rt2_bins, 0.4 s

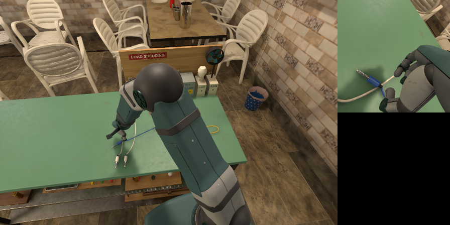R 531 263 51, -14 1 -99, 92 37 -12, 15, tips 17 26 106, 17 69 108, 6 43 74. Base. Head -15 49. Camera 16 153 769, 64 -17 -75, -26 -97 0

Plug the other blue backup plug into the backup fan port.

0 128 129 126 128 128 128 215 128 128 128 128 128 128 128 128 128 128 128 128 128 128
